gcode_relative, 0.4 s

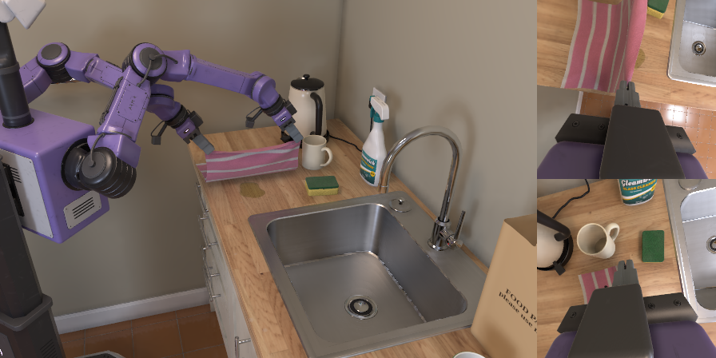R 643 -448 1067, 40 -41 -82, -71 -70 0, 2. L 448 -253 1067, 42 -42 -80, -71 -71 0, 2. Camera -614 -1031 1751, 75 41 -52, 48 -88 0

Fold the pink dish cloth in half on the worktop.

T1 G91 G1 X11.0 Y12.6 Z-7.3 A-0.2 B-0.6 C2.0 S0.0
T2 G91 G1 X11.8 Y14.1 Z-4.1 A0.0 B0.0 C0.0 S0.0
